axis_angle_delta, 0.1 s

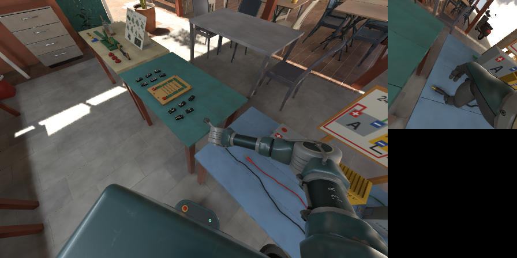R 542 1 835, 9 4 -100, 82 -56 5, 45, tips 15 17 124, 24 76 125, 6 77 125, -10 40 66, -21 39 60. Base. Head 22 57. Camera 120 24 1521, 51 21 -84, 38 -93 0

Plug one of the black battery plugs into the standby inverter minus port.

position: 0.0 0.0 -2.3; rotation: 0.45 -0.88 -0.12 0.2; gripper: 4.1; thumb: 0.0 0.2 0.0; index: 0.0 -0.3 0.0; middle: 0.0 -0.1 0.0; ring: 0.0 0.0 0.0; little: 0.0 0.0 0.0
base: 0.0 0.0 0.0
